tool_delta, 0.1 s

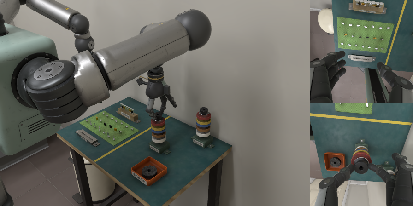R -16 608 983, 0 100 -1, 59 0 81, 31, tips 0 -25 145, 23 77 145, 0 23 147, -23 89 140. L -294 595 1127, -1 100 0, 73 0 -68, 74, tips 0 46 145, 23 -46 146, 0 -45 147, -23 -45 146. Base. Camera 1530, -2 50 87, 100 5 0

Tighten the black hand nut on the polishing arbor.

R500501501500500497501t500499500i500500500m500500500r500500500 L500500500500500500501t500501500i500500500r500500500 B500500500
